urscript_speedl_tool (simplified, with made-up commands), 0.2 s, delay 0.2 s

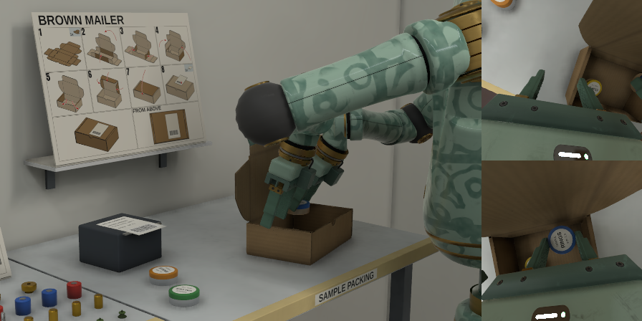R 128 398 1617, -43 87 25, 48 -1 88, 50. L 67 381 1429, -28 95 13, 41 0 91, 65. Base. Camera 1280, 0 19 98, 100 -1 0

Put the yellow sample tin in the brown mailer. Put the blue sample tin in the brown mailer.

right: speedl(in_tool([-0.033, 0.003, 0.062, 0.00, 0.00, 0.00]), a=5)
right: rq_move(103)
left: speedl(in_tool([0.052, -0.250, 0.016, 0.05, 0.00, -0.17]), a=5)
left: rq_move(89)
set_base([0.000, 0.000, 0.00])
